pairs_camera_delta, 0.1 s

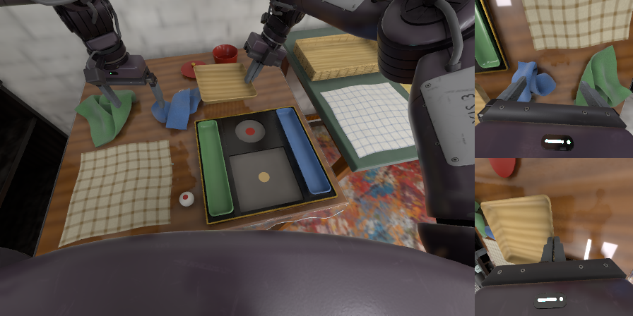R 38 -253 603, -43 55 72, 86 1 51, 2. L -266 -150 508, 0 50 87, -100 0 0, 110. Base. Head 0 60. Camera 1169, 0 -50 -87

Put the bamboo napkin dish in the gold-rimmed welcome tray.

R: position x=+2 y=+12 z=-17 rotation rx=+0.0 ry=-3.6 rz=-6.4 grip=-2 | L: position x=+0 y=+0 z=+0 rotation rx=+0.1 ry=-0.1 rz=+0.0
